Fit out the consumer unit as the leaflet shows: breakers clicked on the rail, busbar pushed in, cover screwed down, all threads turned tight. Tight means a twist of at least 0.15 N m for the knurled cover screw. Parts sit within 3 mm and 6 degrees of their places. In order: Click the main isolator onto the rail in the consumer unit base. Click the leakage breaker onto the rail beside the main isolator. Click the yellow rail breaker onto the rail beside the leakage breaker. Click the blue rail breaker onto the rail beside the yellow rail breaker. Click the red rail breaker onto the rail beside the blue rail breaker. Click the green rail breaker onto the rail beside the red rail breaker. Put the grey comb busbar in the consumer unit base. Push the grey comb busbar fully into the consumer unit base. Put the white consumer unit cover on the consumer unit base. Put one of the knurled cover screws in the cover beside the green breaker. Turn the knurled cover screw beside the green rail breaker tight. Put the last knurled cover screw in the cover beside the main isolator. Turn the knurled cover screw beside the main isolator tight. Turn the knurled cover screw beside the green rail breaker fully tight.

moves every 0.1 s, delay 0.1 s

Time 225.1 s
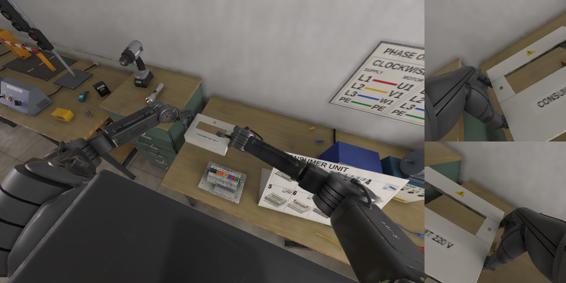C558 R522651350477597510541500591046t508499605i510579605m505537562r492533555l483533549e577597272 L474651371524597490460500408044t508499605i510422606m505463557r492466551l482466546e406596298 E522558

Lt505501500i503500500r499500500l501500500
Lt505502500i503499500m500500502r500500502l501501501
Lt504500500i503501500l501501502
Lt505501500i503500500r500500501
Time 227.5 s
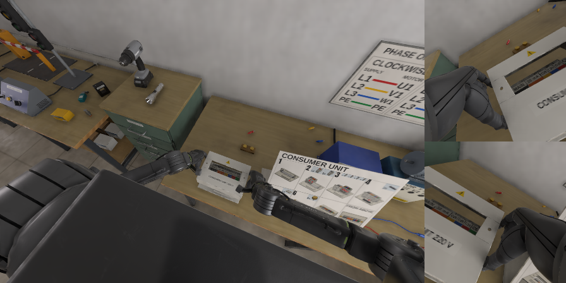C558 R537667304476597509540501592046t508499605i509580605m505537562r492533555l483533549e599603238 L489667324523597489462499407045t507500605i510421605m505463557r492465550l482466546e406609270 E522558

R497509499e497501503 L503509497m500500502r500501502l500500502
Lm500500502
hold
Li503498500r500500501
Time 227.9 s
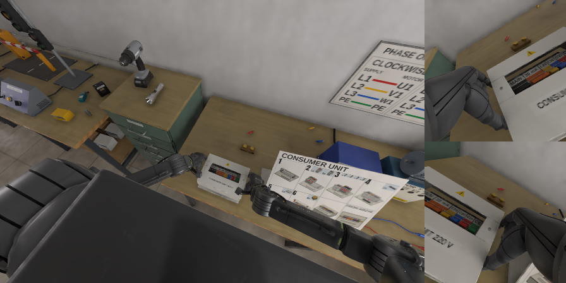C558 R537672304476597509540501592046t508499605i509580605m505537562r492533555l483533549e598605238 L489672324523597489462499407045t507500604i510421605m505463559r492466553l482467548e407610270 E522558

Lm500500501l500501501
R496500500500499500500 L502501498
R496504501500498500500 L502505497t506503500
R496507501 L501509497500499499500
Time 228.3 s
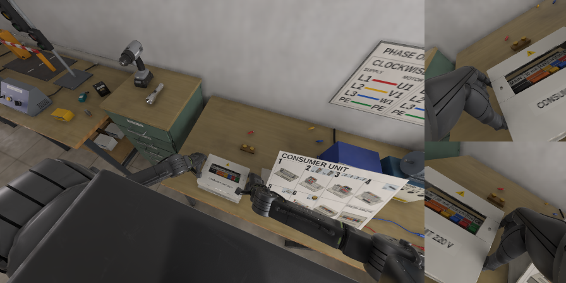C558 R537673304476597509540501592046t508499605i509580605m505537562r492533555l483533549e598605238 L489672324523597489462499407045t507500605i510421605m505464561r492466554l482467549e407610270 E522558

R496510501500498500500 L501512497r500500501
R497510500 L502511497m500500501
R497508500 L503509497
R497505500 L503506498
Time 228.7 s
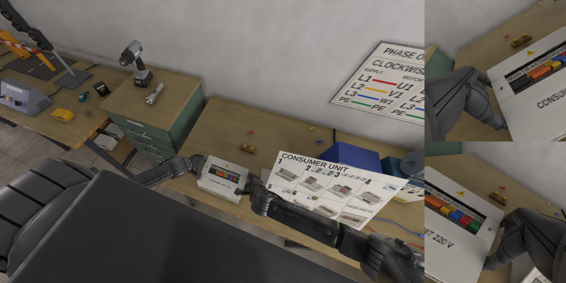C558 R537676304477597508539501592046t508499605i509580605m505537562r492533555l483533549e596606239 L489676324524597489463499407045t507500604i510421605m505464561r492466555l482468549e408611268 E522558

R497503500 L503504498
hold
R496502499 L502502498
L502503498
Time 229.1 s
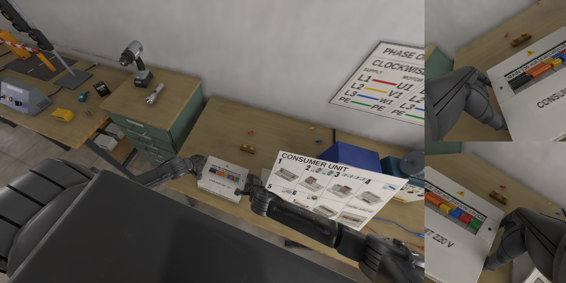C558 R537677305477597508539501592047t508499605i509580605m505537562r492533555l483533549e596606239 L489677324524597490463499407046t507501604i510421605m505464562r492466555l482468549e409612268 E522558

R496503500 L502504498
R497504500 L503505498
R497506500 L503506498
R497506500 L503506498
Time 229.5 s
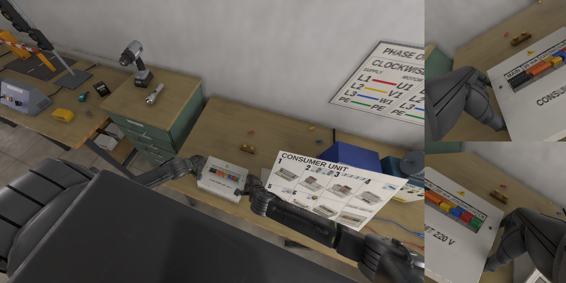C558 R537678305476597508539501592049t508497605i509580605m505537562r492533555l483533549e595607239 L489678325524597489463499407048t507503604i510421605m505464562r492466555l482468549e410612269 E522558

R497506500 L503506498
R497505500 L503506498
R497504501
R497503501 L503504498
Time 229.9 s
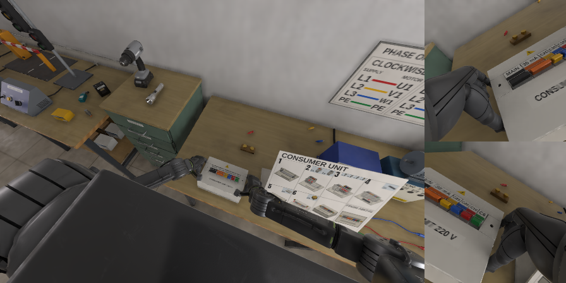C558 R537680305476597509539501592050t508496604i509581605m505537562r492533555l483533549e595607239 L489680325524597490463499407049t507504604i510420605m505464562r492466555l482468549e410613269 E522558

hold
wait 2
R497500500 L503500498
R497499500 L503499498
R496499499 L502499497
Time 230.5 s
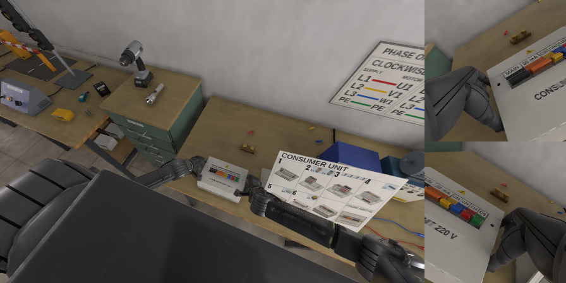C558 R537680305476597509539501592050t508496604i509581605m505537562r492533555l483533549e595607239 L489680325524597490463499407049t507503604i510419605m505464562r492466555l482468549e410613268 E522558

R496499498 L502499496
R496500498501499500500m500500499r500500499 L502500495501501499500
R496501498503499499500t504501500 L502501496502501499500
R496501498504499499500i503499501 L502502496504500498500
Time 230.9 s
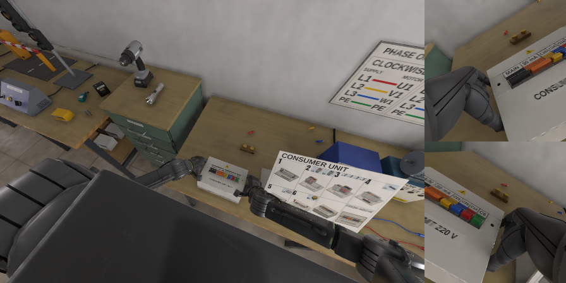C558 R536680304477597509538501592050t508497605i509582605m505537562r492533555l483533549e594607238 L488680324524597490463499407049t507503604i510419605m505464562r492466555l482468549e410613268 E522558

R496502499505499499500 L502502497505500498500
R496502499504499499500 L502502497504500498500
hold
Ri504499501
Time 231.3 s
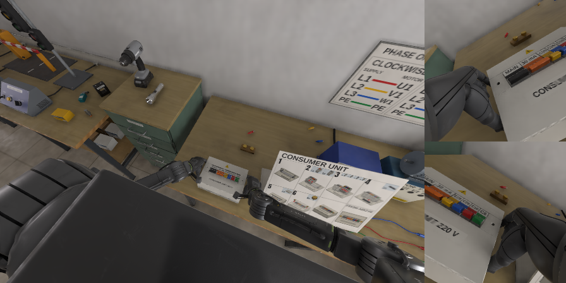C558 R536680304478597513538497592050t508497604i509583605m505537561r492533554l483533549e594608237 L488680324525597494463504407049t508503604i509418605m505464562r492466555l482468549e410613265 E522558

R497500500
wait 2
R497498500t504500501 L503499498
R498497499m500500501 L504497498
hold
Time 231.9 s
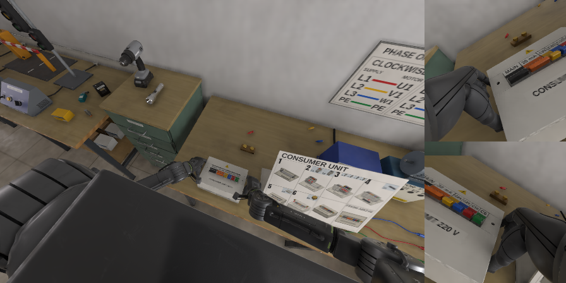C558 R536680304479597513538496592050t508497604i509583605m505537561r492533554l483533549e594608237 L488680324526596494463505407049t508503604i509418605m505464562r492466555l482468549e410613265 E522558

Rt504502501i503497501
R496498498t504507501i503492502m500500498r500501499l500500499 L502498496
R496498497t504511501i503488502m500500497r500500497l500500498 L502498495
hold
